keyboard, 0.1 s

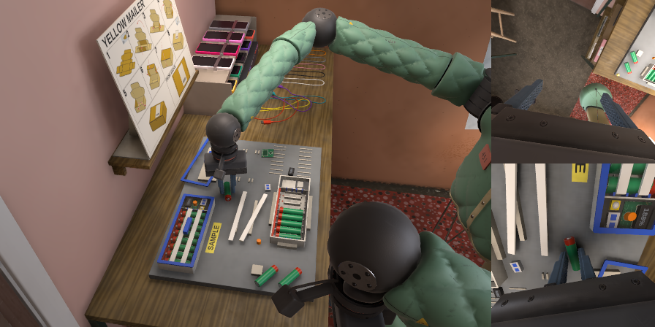R -65 828 817, 0 100 0, -99 0 -10, 21. L 121 540 245, 0 100 0, 4 0 100, 110. Camera 865, -1 67 74, 100 2 0

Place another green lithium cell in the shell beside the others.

R> f1 x3
